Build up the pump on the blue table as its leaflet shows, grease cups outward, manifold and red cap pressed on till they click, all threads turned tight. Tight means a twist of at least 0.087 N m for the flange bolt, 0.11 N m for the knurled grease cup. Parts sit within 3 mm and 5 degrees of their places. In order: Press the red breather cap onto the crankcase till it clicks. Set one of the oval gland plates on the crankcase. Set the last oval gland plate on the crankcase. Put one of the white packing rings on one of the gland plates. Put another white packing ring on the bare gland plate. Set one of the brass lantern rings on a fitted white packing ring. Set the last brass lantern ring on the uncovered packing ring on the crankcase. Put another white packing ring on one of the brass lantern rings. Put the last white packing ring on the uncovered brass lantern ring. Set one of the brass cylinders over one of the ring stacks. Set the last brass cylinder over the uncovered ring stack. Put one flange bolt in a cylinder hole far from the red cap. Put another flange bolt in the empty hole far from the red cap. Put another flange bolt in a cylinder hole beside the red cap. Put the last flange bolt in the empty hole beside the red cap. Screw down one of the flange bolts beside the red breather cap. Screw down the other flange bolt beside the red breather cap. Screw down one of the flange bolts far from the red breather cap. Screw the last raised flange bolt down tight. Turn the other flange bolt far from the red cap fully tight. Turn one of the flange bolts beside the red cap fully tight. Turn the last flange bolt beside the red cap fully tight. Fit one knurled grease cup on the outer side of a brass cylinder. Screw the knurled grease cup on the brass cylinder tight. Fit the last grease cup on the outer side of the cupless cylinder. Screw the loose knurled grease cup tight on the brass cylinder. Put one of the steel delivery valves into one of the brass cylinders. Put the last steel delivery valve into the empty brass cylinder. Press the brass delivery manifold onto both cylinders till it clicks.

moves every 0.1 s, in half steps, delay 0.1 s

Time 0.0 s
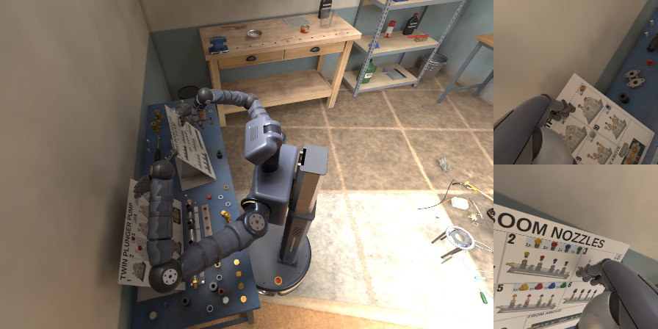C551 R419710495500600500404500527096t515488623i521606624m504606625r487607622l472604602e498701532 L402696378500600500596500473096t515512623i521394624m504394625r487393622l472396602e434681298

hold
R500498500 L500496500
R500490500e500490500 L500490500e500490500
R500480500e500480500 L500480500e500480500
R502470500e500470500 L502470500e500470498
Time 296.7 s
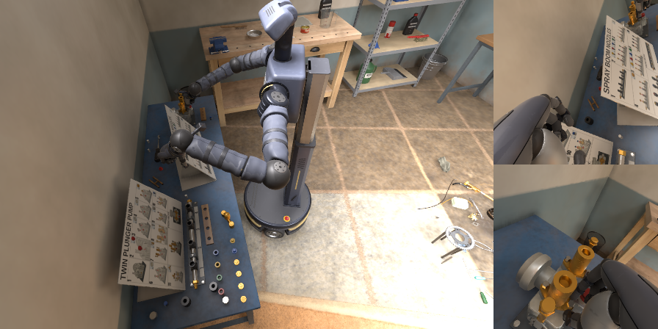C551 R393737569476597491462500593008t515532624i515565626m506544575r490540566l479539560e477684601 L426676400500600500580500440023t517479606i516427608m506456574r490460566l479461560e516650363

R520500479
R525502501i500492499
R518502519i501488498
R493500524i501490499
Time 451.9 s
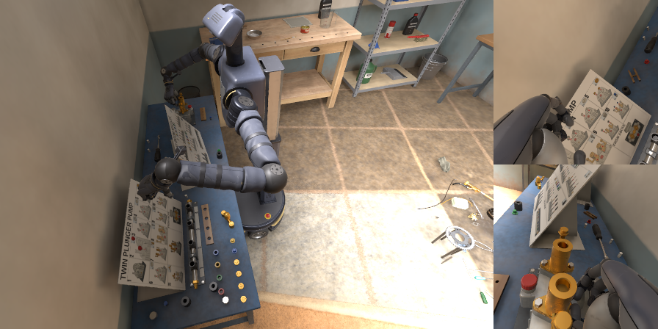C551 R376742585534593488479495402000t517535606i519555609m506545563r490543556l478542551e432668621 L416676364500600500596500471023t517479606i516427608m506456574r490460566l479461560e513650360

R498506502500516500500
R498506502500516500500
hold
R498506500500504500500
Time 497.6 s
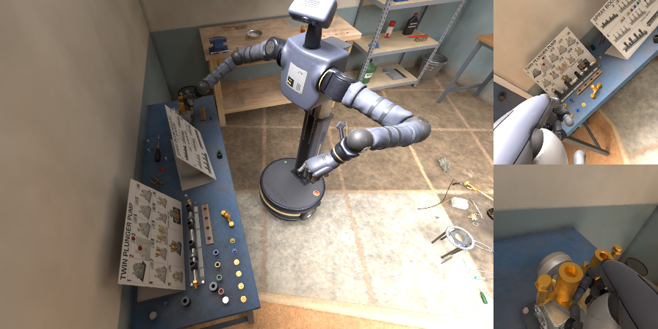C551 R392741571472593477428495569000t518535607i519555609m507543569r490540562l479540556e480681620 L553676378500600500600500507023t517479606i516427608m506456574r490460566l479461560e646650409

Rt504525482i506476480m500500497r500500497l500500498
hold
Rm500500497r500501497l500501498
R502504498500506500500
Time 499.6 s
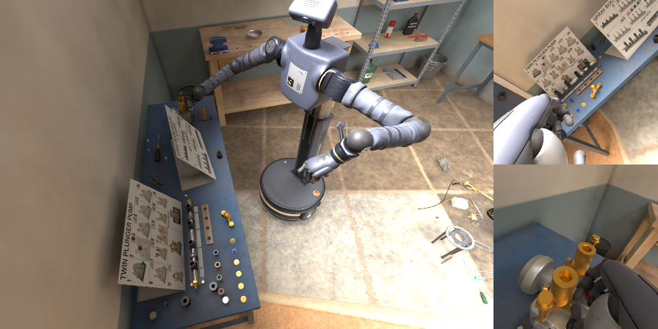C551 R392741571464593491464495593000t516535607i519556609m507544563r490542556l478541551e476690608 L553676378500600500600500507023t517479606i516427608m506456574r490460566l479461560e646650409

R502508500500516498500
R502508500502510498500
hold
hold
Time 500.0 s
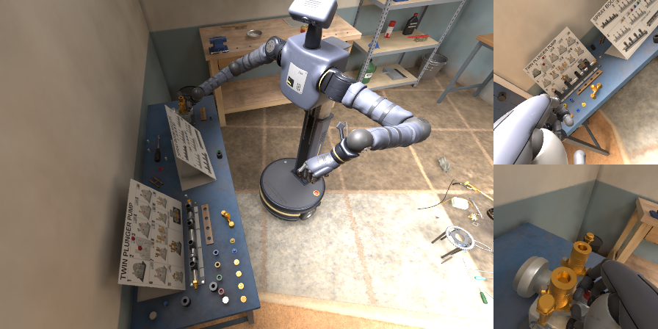C551 R392741571463593494471495596000t516535607i519555609m507544563r490542556l478541551e475691605 L553676378500600500600500507023t517479606i516427608m506456574r490460566l479461560e646650409

R500506498500498498500t505520488i505480485m500501500r500501500
R498504498500494498500t501507497i501492496m500501500
R496504499500492500500t500499500i500501500m500499500r500499500
R496504499500492500500t500498500i500502500m500499500r500499500
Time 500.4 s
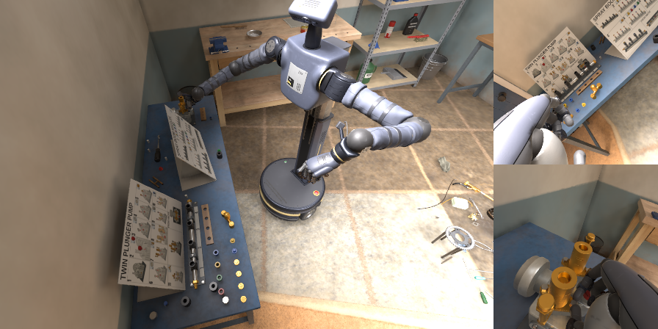C551 R392741571464593493468495594000t516535607i518555609m507545563r490542556l478541551e476691606 L553676379500600500600500507023t517479606i516427608m506456574r490460566l479461560e646650409

R496504499500490500500t500496500i500504500
R496502499500486500500t500495500i499505500
R498498500500478500500t501495501i499506499m500499505r500498502l500499501e506480527
R500496502500472500500t501500500i499503499m500500506r500499506l500498505
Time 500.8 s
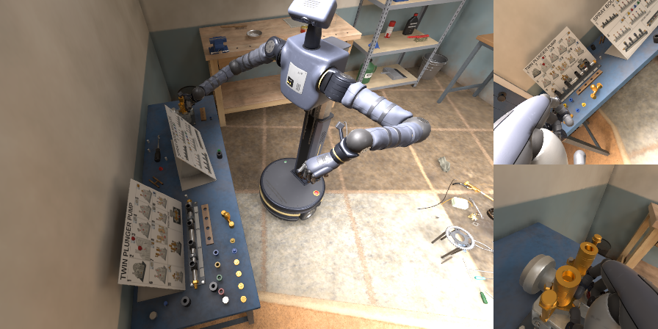C551 R391741570465593489457495590007t516530607i518561609m507544564r490541556l478541551e476689609 L552676378500600500600500507023t517479606i516427608m506456574r490460566l479461560e646650409

R500496502500480500500i500501499m499501507l500499504
Rm499500506r500500504
R500500500t501501499m500500505r500500502l501500502
Rm500500502r500500502
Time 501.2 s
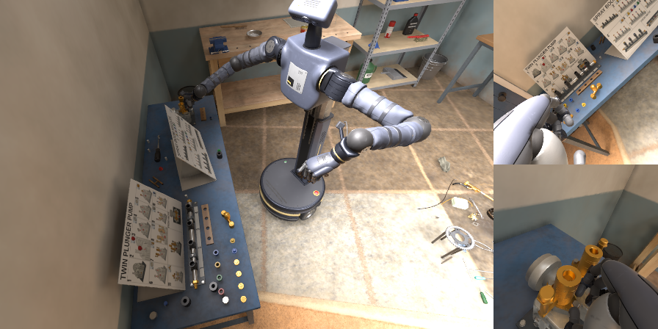C551 R391741571466593486449495586006t517531607i518562608m506543572r490540562l478540555e477687612 L553676378500600500600500507023t517479606i516427608m506456574r490460566l479461560e646650409

R500498500m500500502r500500502l500500502
R500484500r500500502l500500502
R500466500r500500502
R500450500r500500502l500500502
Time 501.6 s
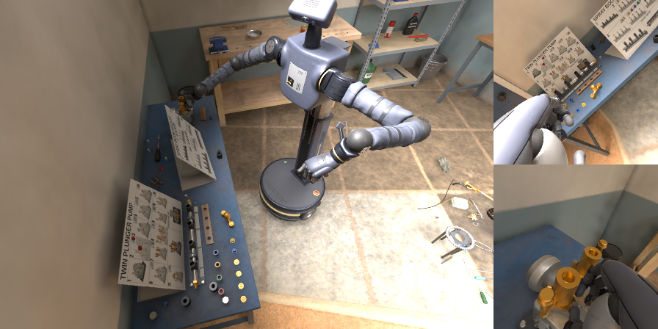C551 R391738571466593486450495586006t518532606i518562608m506543574r490540565l478539558e477686613 L553676378500600500600500507023t517479606i516427608m506456574r490460566l479461560e646650409

R500444500
R500446500
R500456502l501500501
R498466502
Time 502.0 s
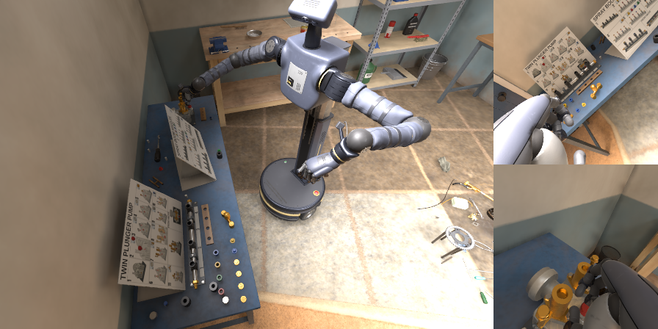C551 R392727571466593486450495586006t518532606i518562608m506543574r490540566l478539559e476682615 L553676378500600500600500507023t517479606i516427608m506456574r490460566l479461560e646650409

R500476500
hold
R500498500
hold
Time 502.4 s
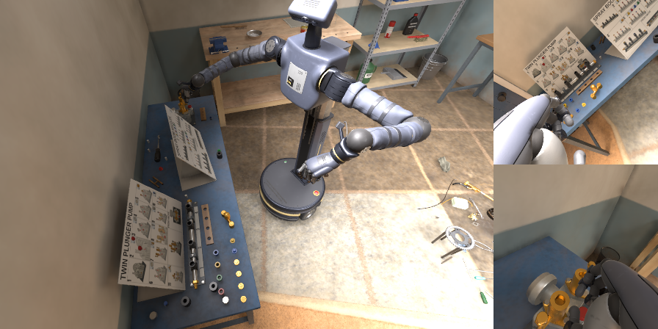C551 R391724571466593486450495586006t518532606i518562608m506543574r490540566l479539560e476681615 L553676378500600500600500507023t517479606i516427608m506456574r490460566l479461560e646650409

hold
R500500500
Rt500497505i499504506m500500505
Rt500486514i498517515m499504521
Rt500472518i502532517m498527543
Rt500463512i503536509m498551545
Rt499470504i506524501m499557528
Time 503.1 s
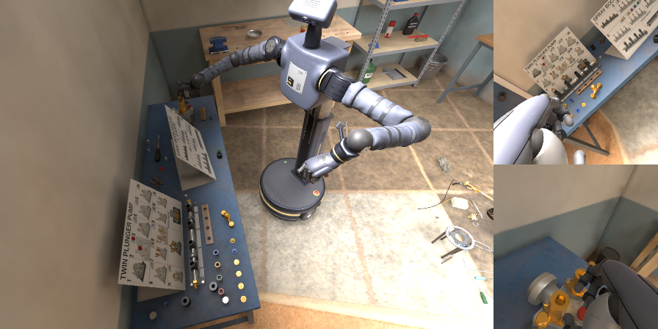C551 R391724571466593486450495586045t518512623i517588626m505556609r490540566l479539560e476681615 L553676378500600500600500507023t517479606i516427608m506456574r490460566l479461560e646650409

Rt498483498i505511498m502536507
Rt498494498m502518499
hold
hold
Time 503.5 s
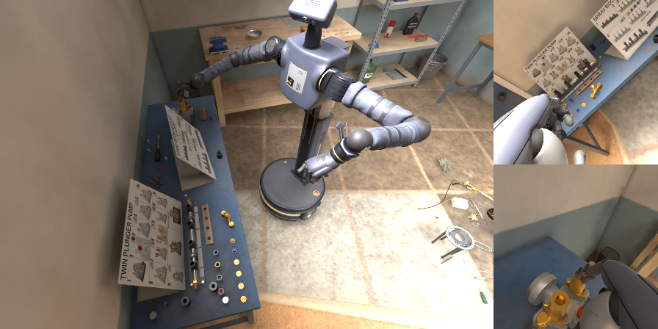C551 R391724571466593486450495586096t516489623i523605624m506604625r490540566l479539560e476681615 L553676378500600500600500507023t517479606i516427608m506456574r490460566l479461560e646650409

R504484491502498498500t499510501i501494501m500491500
R508468480501496496500t500517501i501488501m500487500
R514448460503490495500t500516501i500487500m500487500
R521434445505486493500t500513500i500489499m500487500e478486480
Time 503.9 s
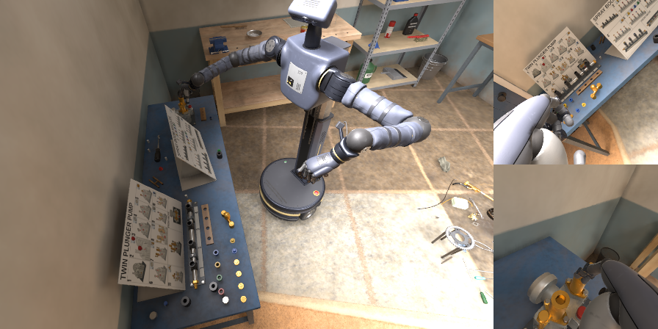C551 R393719568468594486448495585080t515501624i524596626m506596625r490540566l479539560e474680614 L553676378500600500600500507023t517479606i516427608m506456574r490460566l479461560e646650409

R527424433504484491500t500514500i500489500m500488500e469482468
R528418427504484489500t500515500i500487500m500488500
R528420429506484489500i500487500m501488500
R525424434506484491500t500503500i500489500m501490500
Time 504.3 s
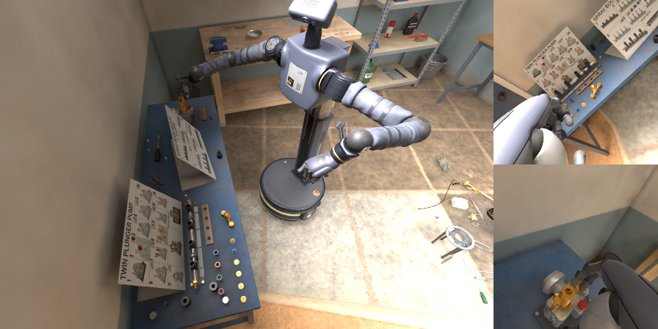C551 R399703554476596486438496578048t515517624i524581625m506581625r490540566l479539560e467677605 L553676378500600500600500507023t517479606i516427608m506456574r490460566l479461560e646650409

R523434442505486493500t500501500i500495500m500495500
R520442449505488493500t500501500i500499500
R516454458503490493500t501516497i499493499m499493498r500501498l500500498e474460471
R512462467503492495500t500503500i500498500m500498500r500501500l500499500e478446490
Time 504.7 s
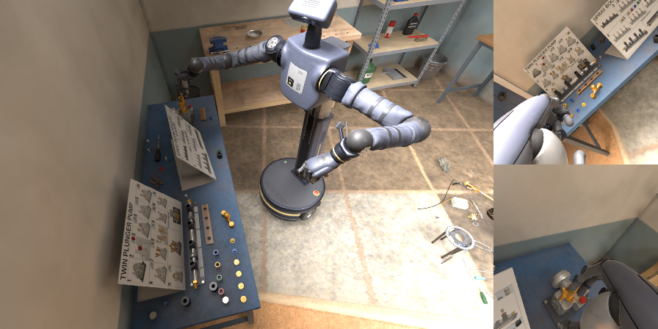C551 R404689541483598487430497572038t515520624i524574625m506574625r490540566l479539560e461673596 L553676378500600500600500507023t517479606i516427608m506456574r490460566l479461560e646650409

R510472478502494498500t501513497i499492499m500492498r500500498l500500498e483450497
R507480484502496498500t499493501i501503500m500503501r500500501l500500501e489466498
R503490493i500503501m500503501e496484501
Re498492498
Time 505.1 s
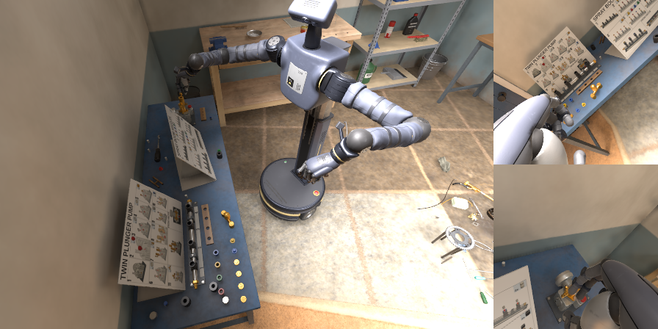C551 R405684537485598489428497569027t515528623i523569625m506569624r490540565l479539559e459665595 L553676378500600500600500507023t517479606i516427608m506456574r490460566l479461560e646650409

Rt500496501
R500500500
hold
B503500505
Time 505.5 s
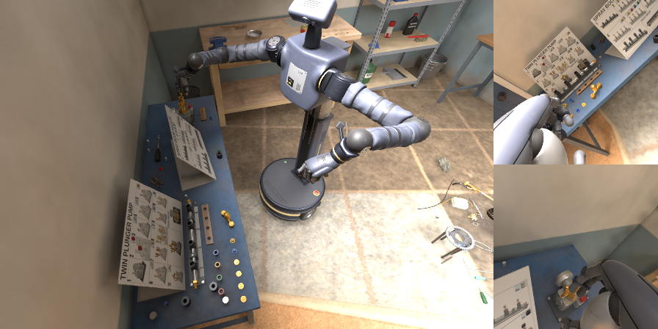C551 R405684537486598489428497569036t515521624i523572626m506572625r490541566l479539560e459665596 L553676378500600500600500507023t517479606i516427608m506456574r490460566l479461560e646650409

B510500514
B517500524
R496502493 L497504495 B524501533
B530501543
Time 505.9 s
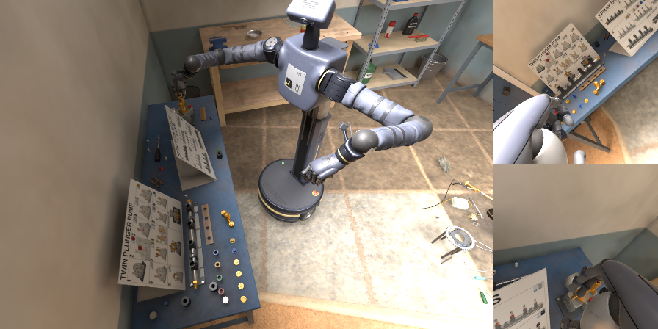C551 R400684522486598487423497564036t515521625i523572626m506572625r490541566l479539560e449665584 L558676374500600500599500513023t517479606i516427608m506456574r490460566l479461560e648650410

L501502496 B536502550
R499500496 B541502557
L502500500 B546503565
B550503571
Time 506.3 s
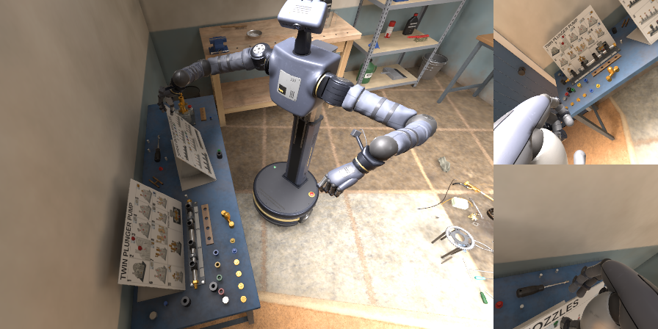C551 R391684481489598485413497550036t515521625i523572626m506572625r490541566l479539560e429665550 L571676362500600500595500530023t517479606i516427608m506456574r490460566l479461560e654650414

B553504575
B556504578
R502500498500498500500 L504502499 B557504581
B557504581
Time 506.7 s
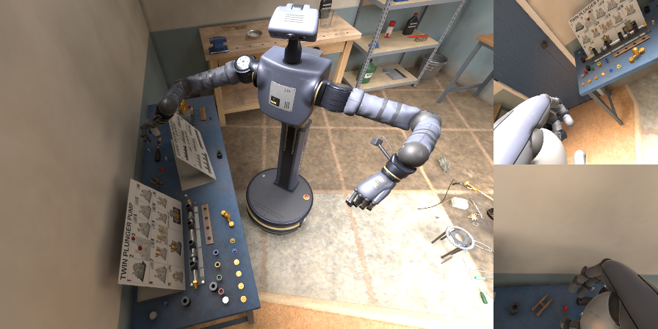C551 R389684423493598483404498528036t515521625i523572626m506572625r490541566l479539560e410665500 L592676349500600500586500551023t517479606i516427608m506456574r490460566l479461560e661650419

B557504582
B556504580
L502500500 B554504577
B551504573
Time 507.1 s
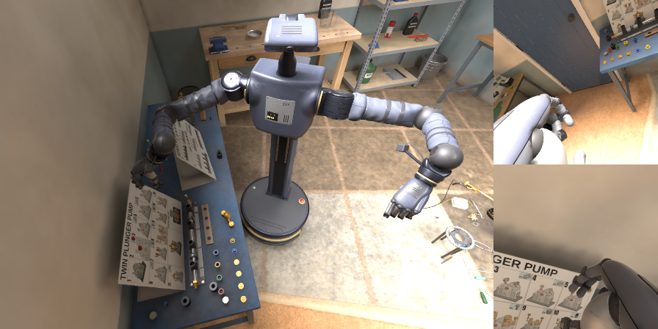C551 R401684366497598482400498504036t515521625i523572626m506572625r490541566l479539560e404665446 L617676343500600500571500570023t517479606i516427608m506456574r490460566l479461560e667650427

B547504567
B542503560
R501496506 B537503551
L498498502 B532502543
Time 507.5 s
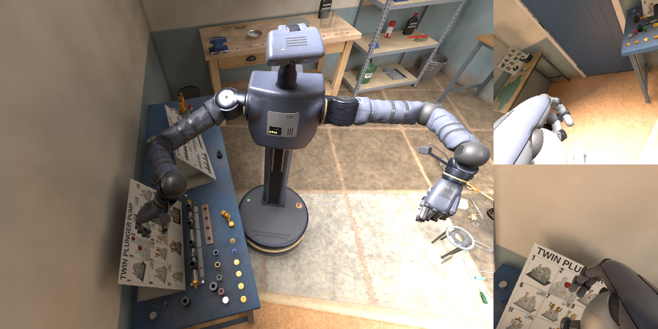C551 R421684325500598482401497486036t515521625i523572626m506572625r490541566l479539560e408665403 L637676341500600500557500582023t517479606i516427608m506456574r490460566l479461560e670650434

R499498504 B526502534
B518501525
R497500505 L498498502 B511501516
R495498507 L497496505
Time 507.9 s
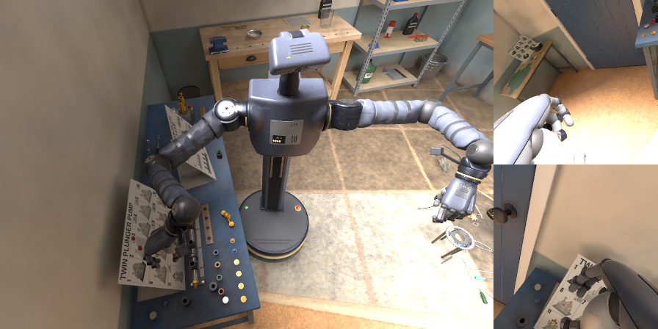C551 R431684307502598482403497478036t515521625i523572626m506572625r490541566l479539560e412665385 L645677341500600500551500586023t517479606i516427608m506456574r490460566l479461560e671650436

L497496505
R499498504500502500500
hold
R502500498500500500500
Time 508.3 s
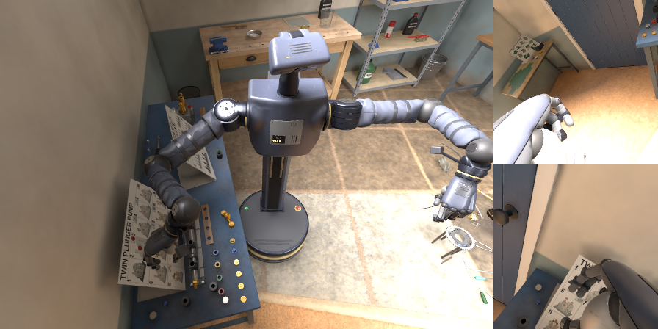C551 R431684308501598482402497479036t515521625i523572626m506572625r490541566l479539560e412665385 L644676341500600500550500586023t517479606i516427608m506456574r490460566l479461560e671650436

hold
hold
hold
hold
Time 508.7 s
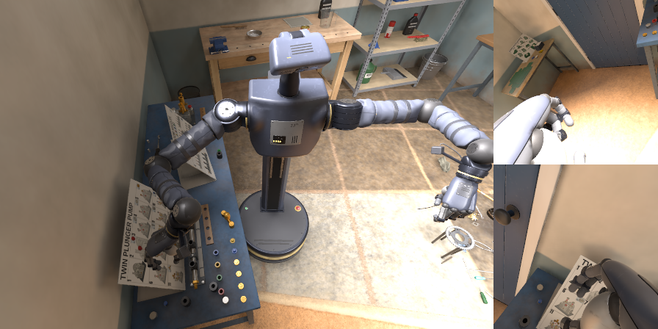C551 R431684308502598482402497478036t515521625i523572626m506572625r490541566l479539560e412665385 L645676342500600500550500587023t517479606i516427608m506456574r490460566l479461560e671650436

hold
hold
R512518498502498500500 B500500500
R524540495504494501500
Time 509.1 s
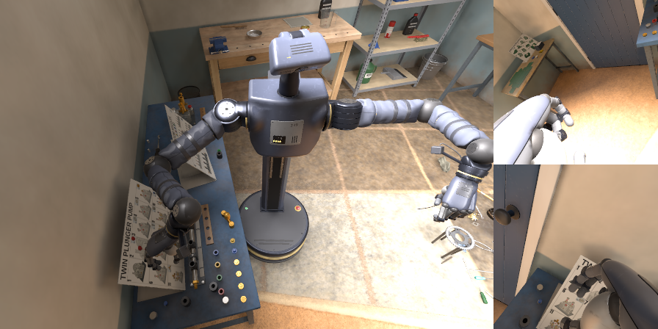C551 R432685308502598482403498477036t515521625i523572626m506572625r490541566l479539560e412665384 L645676342500600500550500587023t517479606i516427608m506456574r490460566l479461560e671650436

R539566490506492501500
R552584485506490501500
R561600481506486501500
R566608482509486502500e537540480
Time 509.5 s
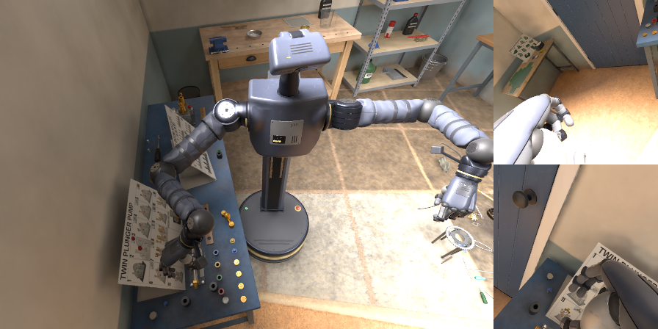C551 R442702305502599487405498470036t515521625i523572626m506572625r490541566l479539560e418673381 L645676342500600500550500587023t517479606i516427608m506456574r490460566l479461560e671650436

R568610484509486502500e541540479
R568608482509486502500e547542478
R566608482509486502500e551542479
R562602483509486502500
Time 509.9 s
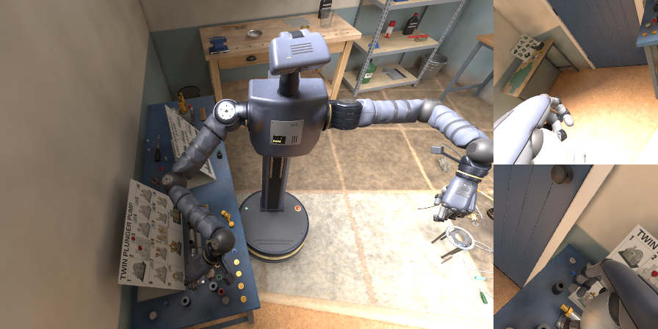C551 R457726301501600495408499460036t515521625i523572626m506572625r490541566l479539560e428681376 L645676342500600500550500587023t517479606i516427608m506456574r490460566l479461560e671650436

R554592487507488503500
R547580488504490501500
R537566492504492501500
R527554494502494502500
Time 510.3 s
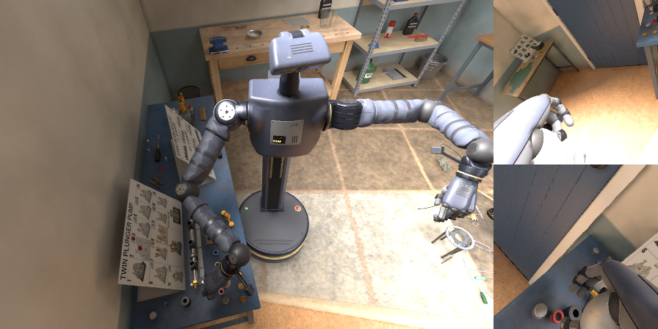C551 R467743299500600500412500453036t515521625i523572626m506572625r490541566l479539560e438688374 L645676342500600500550500587023t517479606i516427608m506456574r490460566l479461560e671650436

R516540497
R508528498500498500500
R502514500
hold
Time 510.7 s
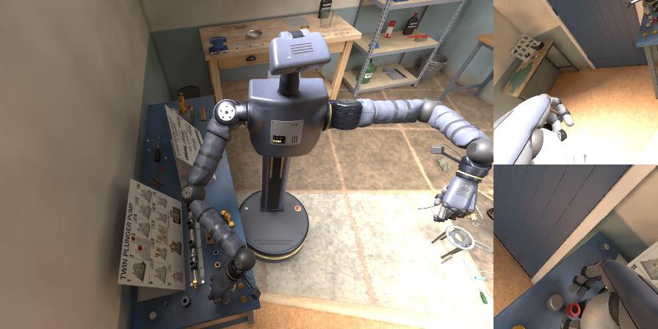C551 R469750298500600500413500451036t515521625i523572626m506572625r490541566l479539560e441691373 L645676342500600500550500587023t517479606i516427608m506456574r490460566l479461560e671650436

hold
R500512490
R502526481
R503536483e519502492
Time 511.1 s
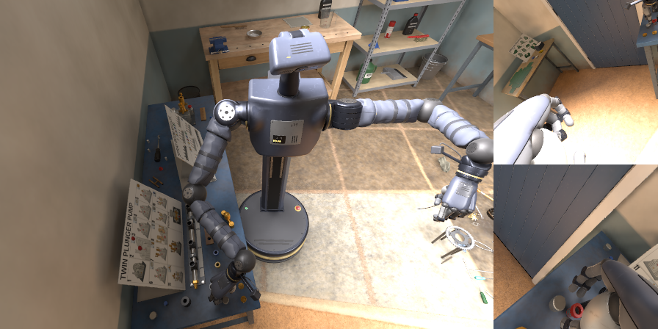C551 R469753296500600500413500451036t515521625i523572626m506572625r490541566l479539560e443692373 L645676342500600500550500587023t517479606i516427608m506456574r490460566l479461560e671650436

R502538489
R499532494
R500522500
R500512502
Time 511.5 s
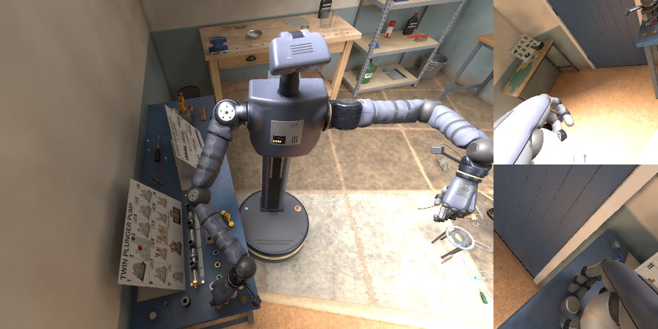C551 R469759295500600500413500451036t515521625i523572626m506572625r490541566l479539560e446693372 L645676342500600500550500587023t517479606i516427608m506456574r490460566l479461560e671650436

hold
hold
hold
Rt500510500i500490500m500492500
Rt500512500i500488500m500488500
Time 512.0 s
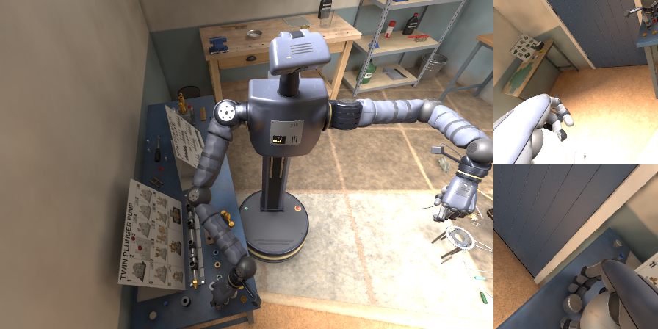C551 R470760295500600500413500451033t515523625i523570626m506571625r490541566l479539560e447693372 L645676342500600500550500587023t517479606i516427608m506456574r490460566l479461560e671650436

Rt500504499i500497499m500499499
Rt501509498i500496499m500497499r500500498l500500499
Rt501515495i499494497m500495497r500500497l500500497
Rt502517495i499491497m500491497l501500497
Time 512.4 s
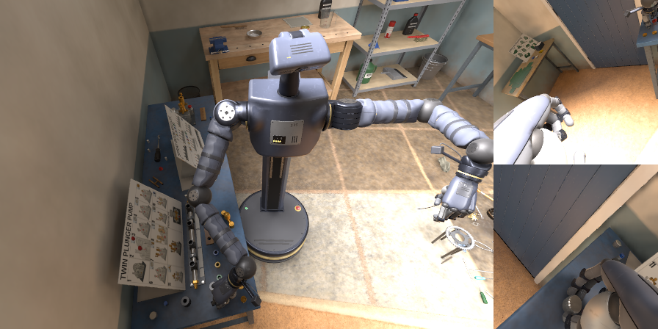C551 R469760295500600500413500451019t515531624i524564625m506566625r490541564l479539559e447693372 L645676342500600500550500587023t517479606i516427608m506456574r490460566l479461560e671650436

Ri499491497r500500497
Rr500500497l501501498
Rl500500498
Rr500500497l500500498
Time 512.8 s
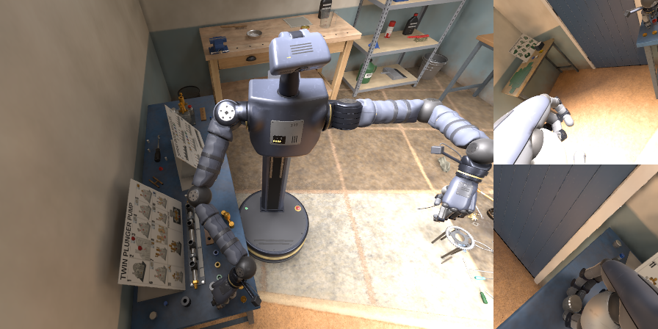C551 R469760295500600500413500451018t515531624i524564625m506565624r490541561l479540555e447693372 L645676342500600500550500587023t517479606i516427608m506456574r490460566l479461560e671650436

Rl500500498
R500490500r500501497l500501498
R500472500
R498462500r500501498l500501498
R498466500
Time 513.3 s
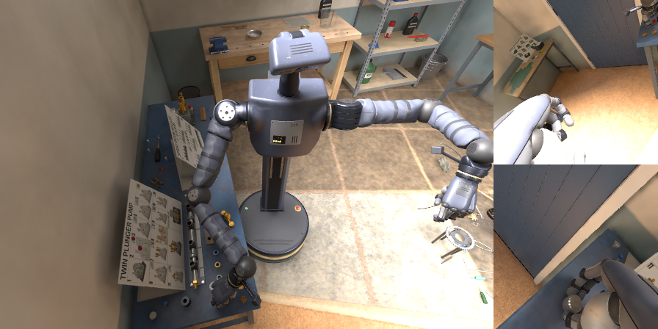C551 R470756295500600500413500451018t515531624i524564625m506565624r490541558l479541553e445692372 L645676342500600500550500587023t517479606i516427608m506456574r490460566l479461560e671650436

R500478500t501515496r499501498
R500490500
hold
hold
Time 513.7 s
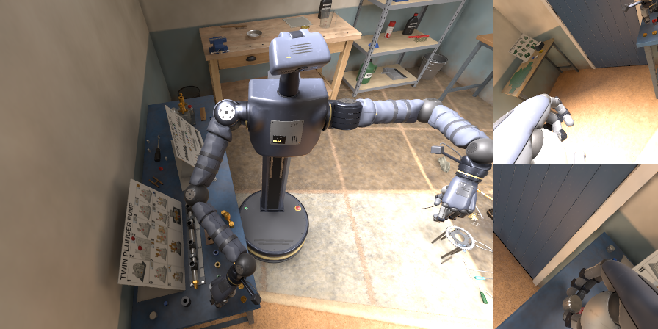C551 R469752295500600500413500451018t515531624i524564625m506565624r490542556l478541551e444691372 L645676342500600500550500587023t517479606i516427608m506456574r490460566l479461560e671650436

hold
R489484506500492500500
R477464515500484500500
R461440527500476500500
